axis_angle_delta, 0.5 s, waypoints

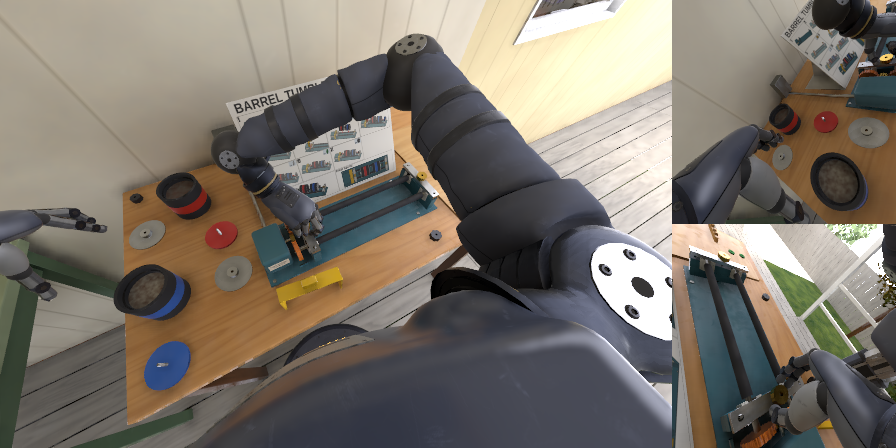R 400 -80 922, 0 0 -100, -76 -65 0, 31, tips 15 23 124, 24 70 125, 6 70 125, -10 41 66, -22 39 60. L 430 301 1040, 0 0 -100, -87 50 0, 96, tips 15 12 123, 21 -106 124, 4 -106 125, -13 -107 122, -28 -104 102. Base. Camera 112 -28 1385, 47 -22 -85, -43 -90 0

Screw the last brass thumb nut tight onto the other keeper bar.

right position: 0.0 -0.1 0.0; rotation: -0.01 0.03 -1.00 0.8; gripper: 0.8; thumb: 0.0 0.2 0.0; index: 0.0 -1.0 0.0; middle: 0.0 -1.0 0.0; ring: 0.0 0.0 0.0; little: 0.0 0.0 0.0
left position: 0.0 -0.1 0.0
base: 0.0 0.0 0.0
